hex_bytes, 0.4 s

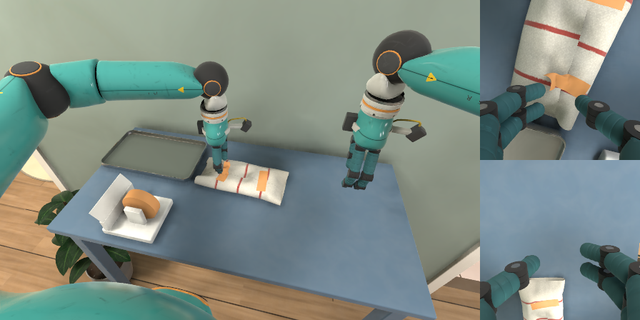R 231 381 362, -1 100 -2, -26 -3 -96, 41, tips 0 -30 145, 12 29 146, -12 29 147. L -54 470 484, 2 100 3, 1 3 -100, 30, tips 0 24 145, 12 -23 147, -12 -24 147. Base. Camera 539, 0 69 72, 100 0 0

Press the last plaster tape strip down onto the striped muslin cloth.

800800800800800800ABF8008008008008008008008008007FA8179317F87EA828C23800800800800800800800800800800800800
